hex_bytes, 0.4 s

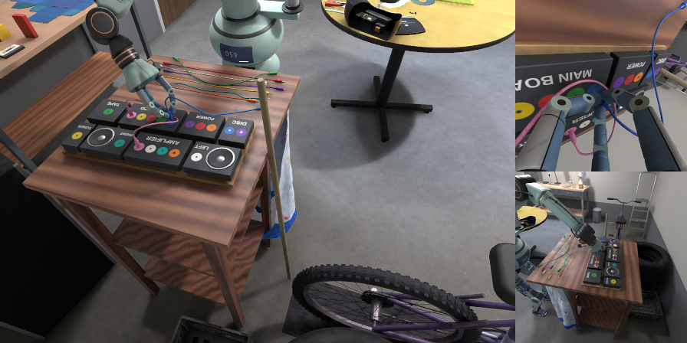R -276 538 663, 49 79 -36, 62 -61 -49, 4, tips 0 -8 143, 10 4 146, -11 4 145. Base. Camera 1478, -4 77 63, 100 5 0

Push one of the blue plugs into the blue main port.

8007F580E7F380E7F8F988008137F17E77EA7DD81A7EE7E7800800800
